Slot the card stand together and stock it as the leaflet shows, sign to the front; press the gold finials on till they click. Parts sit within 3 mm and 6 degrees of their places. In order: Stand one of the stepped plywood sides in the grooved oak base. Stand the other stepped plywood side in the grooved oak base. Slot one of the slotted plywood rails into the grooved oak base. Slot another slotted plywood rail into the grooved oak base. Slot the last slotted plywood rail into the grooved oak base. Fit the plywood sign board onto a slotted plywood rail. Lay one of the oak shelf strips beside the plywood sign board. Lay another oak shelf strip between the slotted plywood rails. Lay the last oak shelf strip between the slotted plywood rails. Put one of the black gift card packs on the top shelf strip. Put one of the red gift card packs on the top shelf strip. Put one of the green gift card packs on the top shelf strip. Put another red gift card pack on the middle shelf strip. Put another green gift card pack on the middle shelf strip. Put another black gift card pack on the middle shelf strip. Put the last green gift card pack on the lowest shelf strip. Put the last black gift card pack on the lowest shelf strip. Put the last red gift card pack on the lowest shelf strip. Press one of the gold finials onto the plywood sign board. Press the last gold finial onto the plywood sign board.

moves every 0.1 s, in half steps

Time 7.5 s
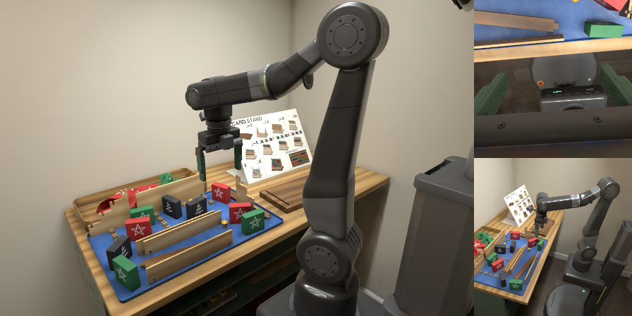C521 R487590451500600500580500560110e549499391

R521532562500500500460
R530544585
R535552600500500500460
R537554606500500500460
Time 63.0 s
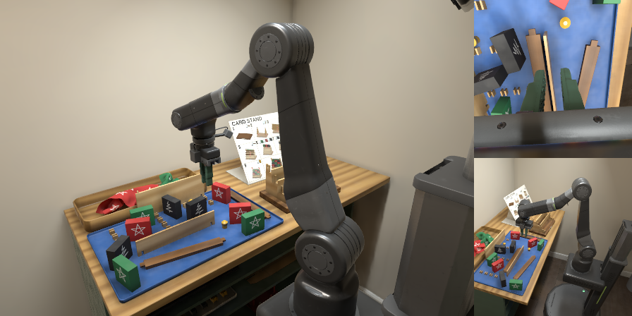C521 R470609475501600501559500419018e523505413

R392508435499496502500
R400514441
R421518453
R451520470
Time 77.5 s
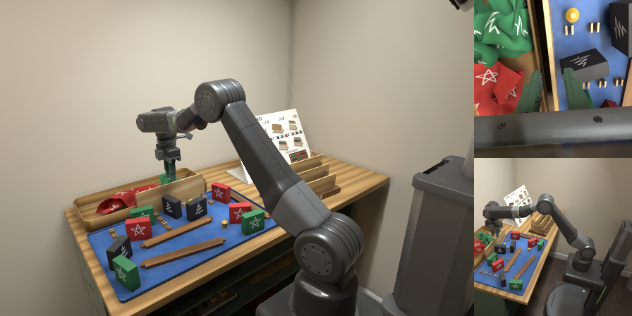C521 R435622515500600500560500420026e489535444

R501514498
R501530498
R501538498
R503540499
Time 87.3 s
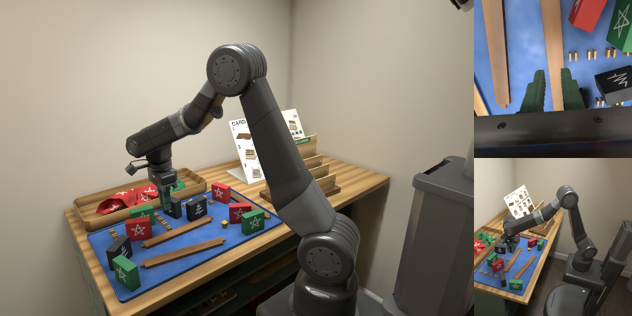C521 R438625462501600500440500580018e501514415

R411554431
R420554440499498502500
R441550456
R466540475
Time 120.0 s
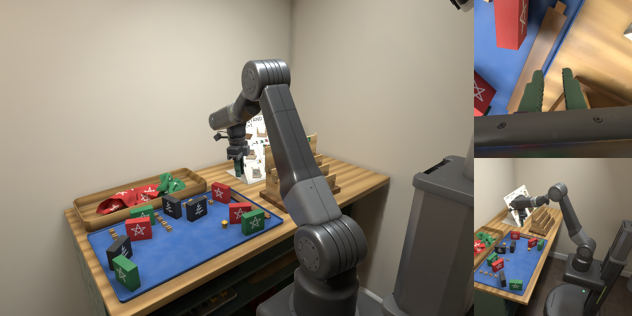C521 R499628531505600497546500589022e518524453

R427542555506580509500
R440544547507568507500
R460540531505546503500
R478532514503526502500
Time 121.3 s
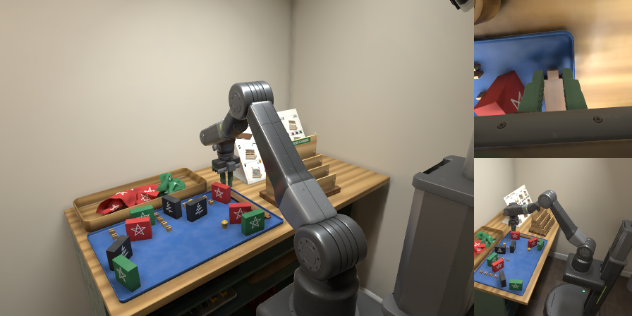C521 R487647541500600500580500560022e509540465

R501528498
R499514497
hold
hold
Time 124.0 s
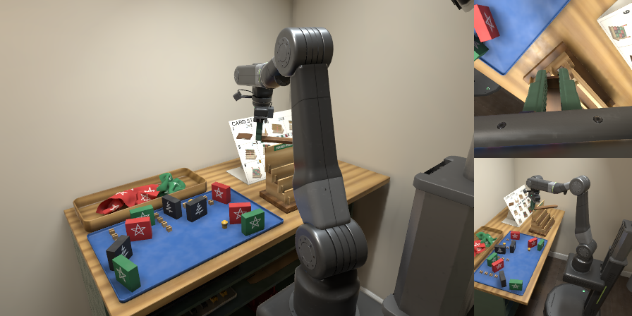C521 R521588520492599509500491600014e538506426

R593562439507424504500
R579584447505436503500
R560598460503452502500
R537600474502470501500
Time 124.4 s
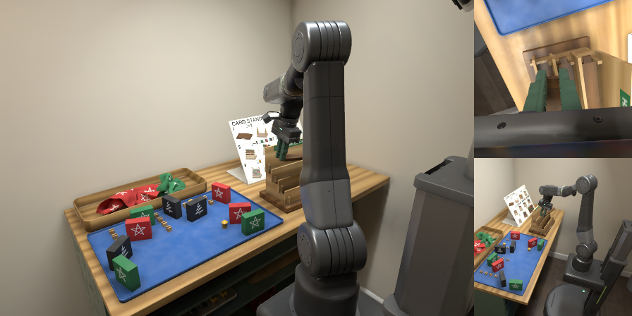C521 R539605509484598507454487588014e544504423

R519584486500484500500
R507560493
R502534497
hold
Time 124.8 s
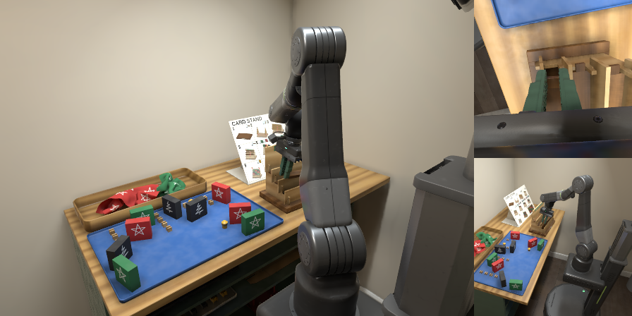C521 R541619508483598505448487584014e544507429

hold
hold
R496502502502498501500
R494506508501498503500
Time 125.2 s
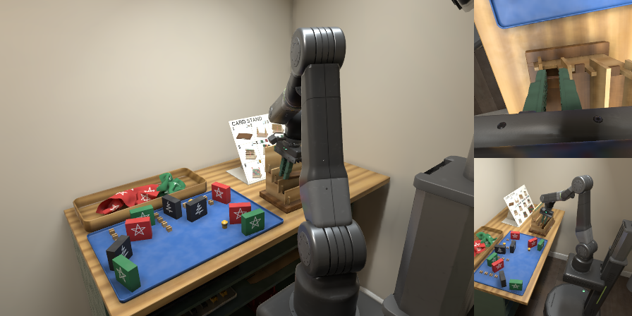C521 R541620508483598506447486584014e544507430

R496512507
R498514503
R498516499500500500500
R498518499
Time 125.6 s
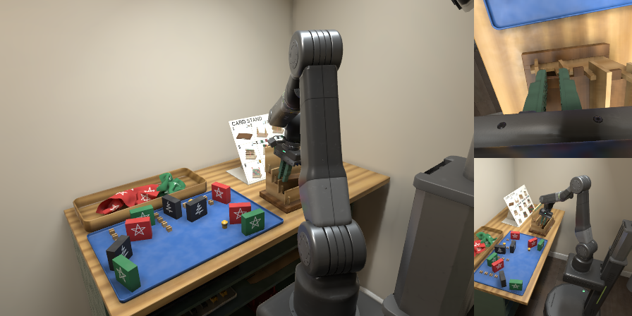C521 R540624509482598505447486584014e544508433

R499520497
R499518497
R501516498
R500516500
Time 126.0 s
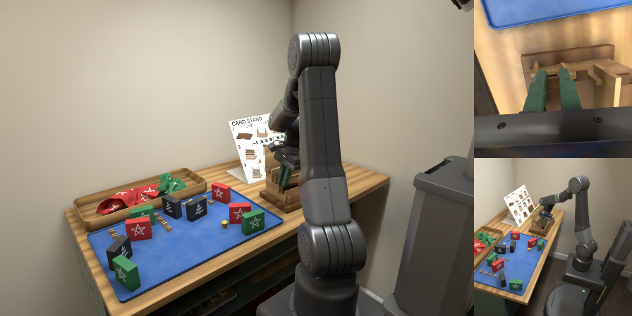C521 R540628509482598505447486584014e544509436

R499516497
R499514497500502500500
R499508497
hold
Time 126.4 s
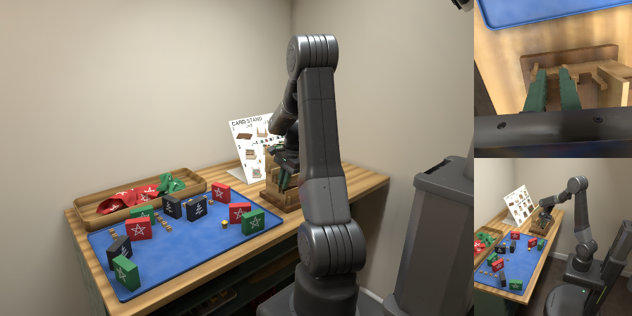C521 R540630509482598505448486584014e543510438

hold
R499498497499500502500
hold
hold
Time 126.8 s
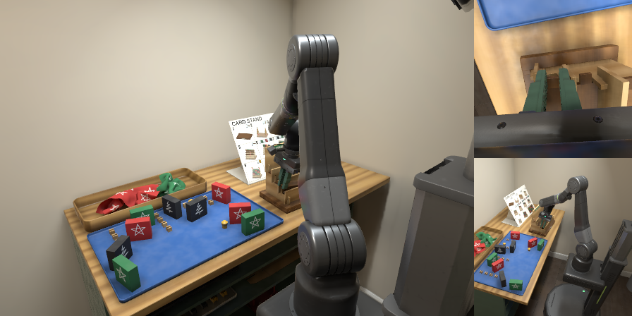C521 R540630509481598505448486584014e543510438

hold
R499500497500500500510
R499500497500500500504
hold
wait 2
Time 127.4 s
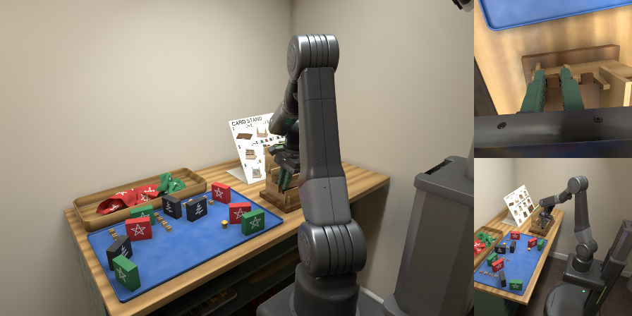C521 R540631509481598505448486584018e543510438

R499498497
hold
R502492497
R504488498
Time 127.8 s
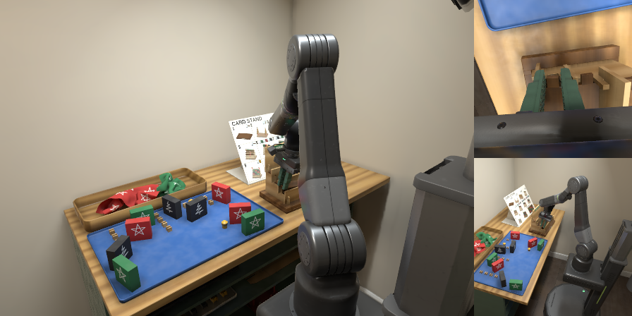C521 R540630509481598505448486584018e543510437

R504484498
R501486498
hold
R499496497
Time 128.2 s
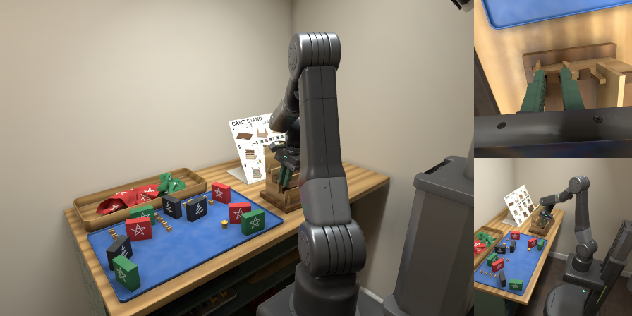C521 R541628509481598505448486584018e544509436

R499498497
hold
R499500497501500498482
R493500493502500487500
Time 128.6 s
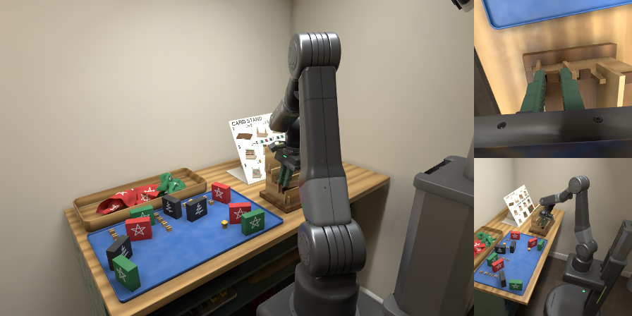C521 R541628509482598505448486584018e544509436

R487498487503500473500
R479498481508500455500
R477502480514502442500
R486514488525502437500
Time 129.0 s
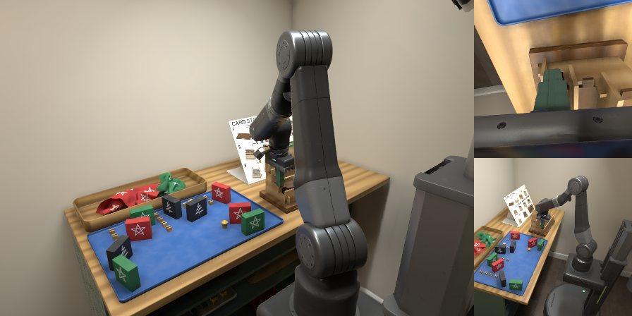C521 R537628505512599510446498584000e536508431

R499526497534500438500
R503530502538500439500
R502528501539500442500
R507522504533498454500
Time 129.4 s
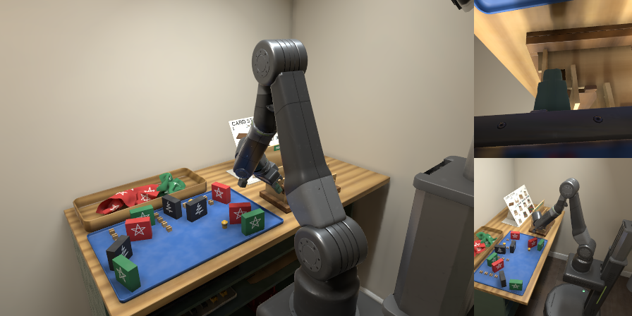C521 R537634505554578533446501584000e523514437

R513514509524498468500
R518504512514500483500
R520498513
R518490509
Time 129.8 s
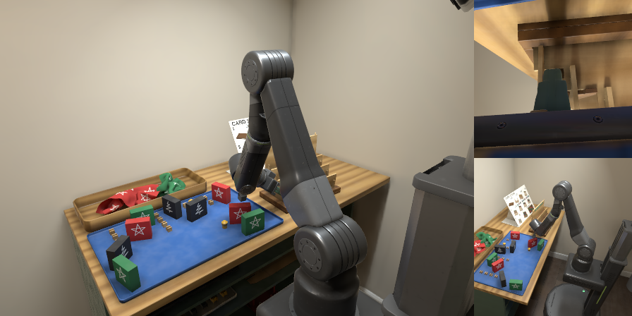C521 R540636508564564542446500584000e519518444

R511486505
R504484501
R501484498
hold
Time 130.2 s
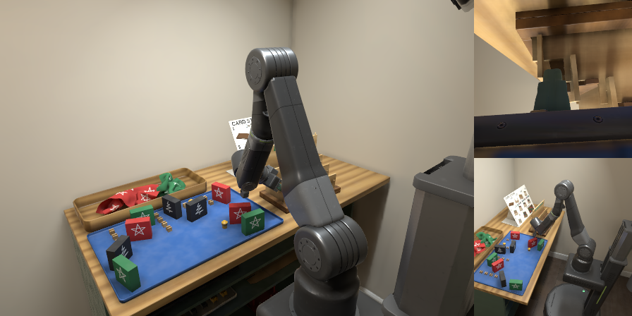C521 R541633509564564542446500584000e521517442

R501494498
hold
hold
R500502500
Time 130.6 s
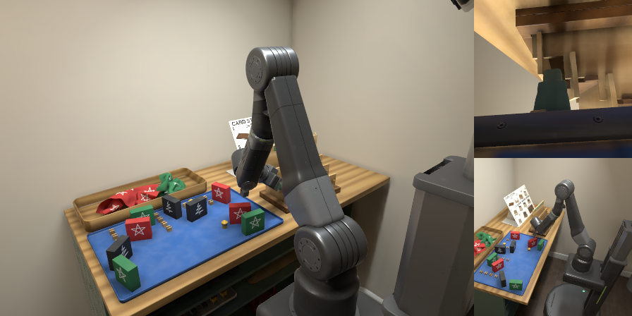C521 R541632509564564542446500584000e521516442

R500506500
R500512500
R499516497
R499518497
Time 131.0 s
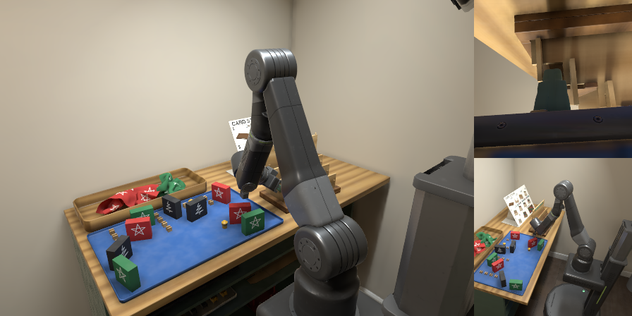C521 R541635509564564542446500584000e520518444

R499516497
R501516498
R501516498
R498516496
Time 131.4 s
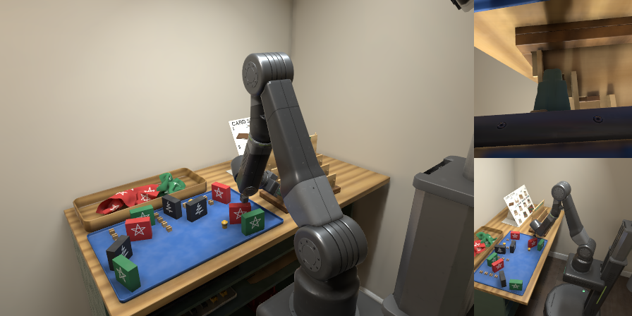C521 R541639509564564542446500584000e519520447

R496514495
R494510494
R493508493
R489504491
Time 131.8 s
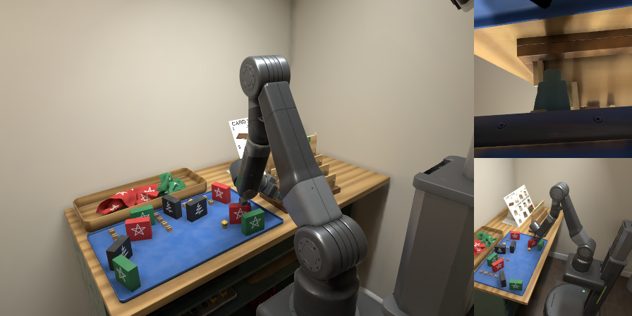C521 R540641508564564542446500584000e517522448

R486500488
hold
R498498496
R501498498
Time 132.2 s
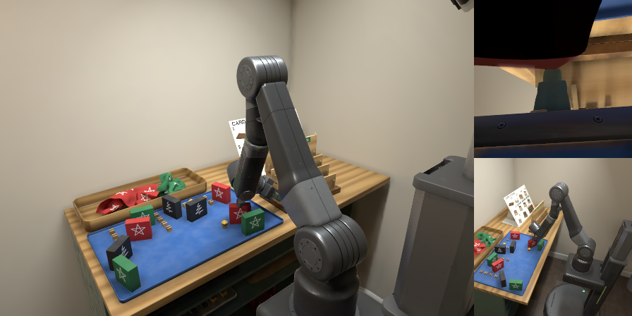C521 R538642507564564542446500584000e515522447

hold
R499496497499500502540
R498488496493500510540
R493478496487500520540
R491470492483500529540
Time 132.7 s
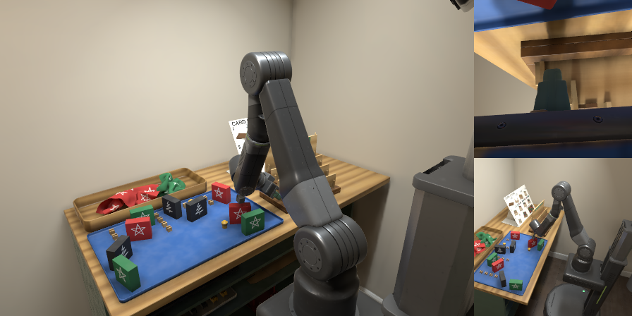C521 R537639506559571538446500584000e518518443

R489466491481500533540
R488464492479500532523
R488464492479500532500
R487466491479500532500
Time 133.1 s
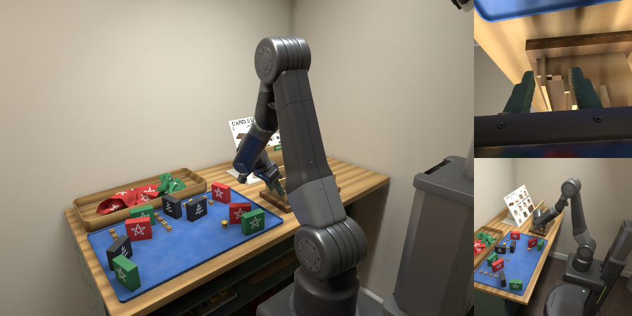C521 R535632505540588526446500584044e527510433

R487466491480500530500
R487464491480500530500
R482466491481500528500
R457478488486496522500
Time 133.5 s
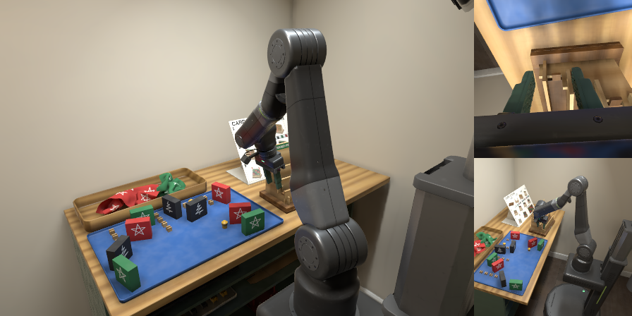C521 R531625503519597513446500584044e533507427

R427492487490492515500
R395502485492490509500
R373506485493488507500
R364506484494486508500
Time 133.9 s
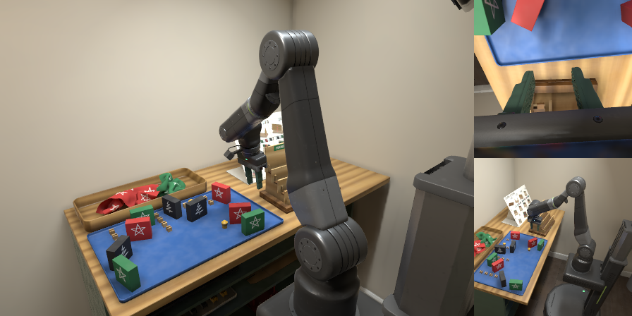C521 R510624500510599507440500580044e527508428

R362508483494486508500
R363508482494486508500
R364508484493486507500
R371506484493486507500
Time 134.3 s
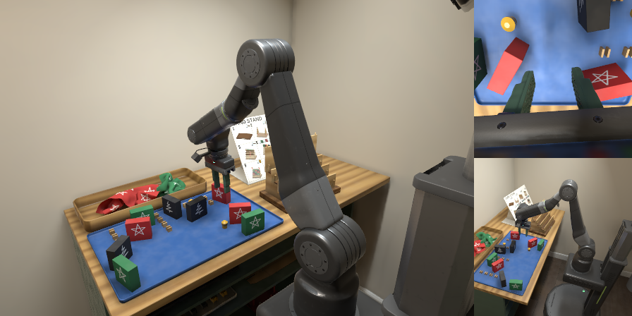C521 R481626497504600504431500573044e514513430

R385506486494488508500
R414504489496490507500
R448502492
R476500496499498502500
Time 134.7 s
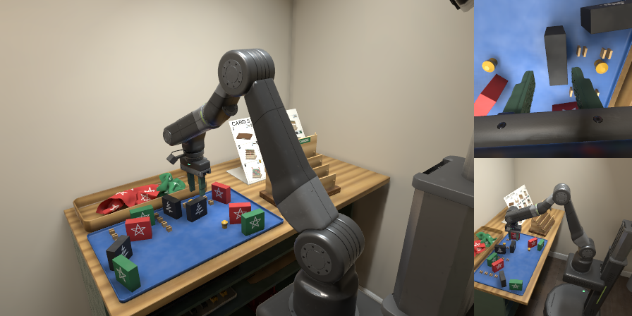C521 R461627495501600500426500568044e505517431

hold
hold
hold
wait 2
R504498501
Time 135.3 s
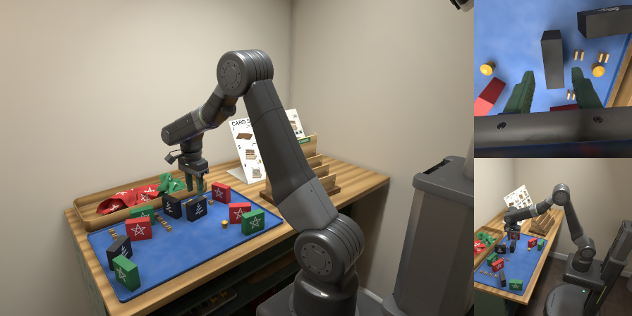C521 R460627495500600500426500567044e505518431

hold
hold
hold
R500514500
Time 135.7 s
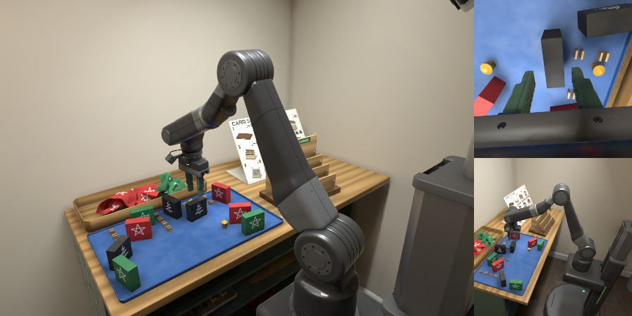C521 R460627495500600500426500567044e505517431

R500530500
R500540500
R501538498
R501534498
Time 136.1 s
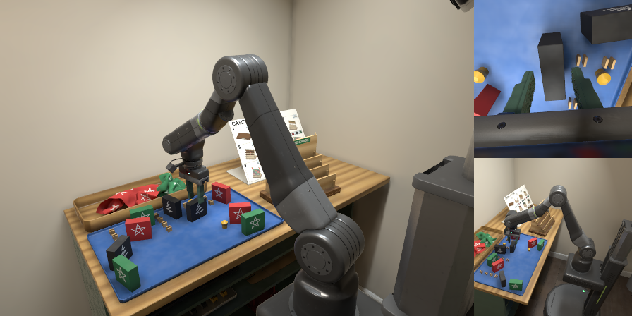C521 R460636495500600500426500568044e502520434

R501526498
R503512499
hold
hold
R501500498
